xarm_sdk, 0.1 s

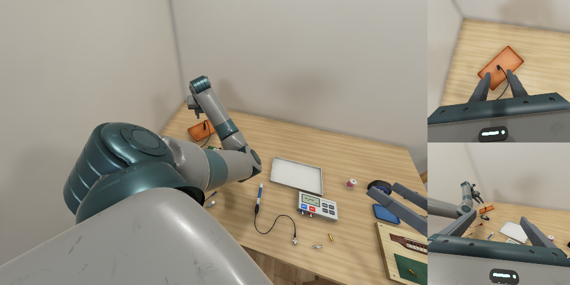R 575 -14 342, 18 95 -26, 88 -27 -38, 128. L 470 694 144, 23 34 -91, 83 -56 0, 48. Camera 100 65 762, 37 54 -75, 82 -57 0
right.set_servo_cartesian([575.2, -13.7, 341.8, -123.7, -62.5, 20.0])
right.set_gripper_position(850)
left.set_servo_cartesian([469.7, 693.5, 143.7, 179.8, -24.3, 55.9])
left.set_gripper_position(317)

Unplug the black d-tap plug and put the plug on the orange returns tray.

finish()
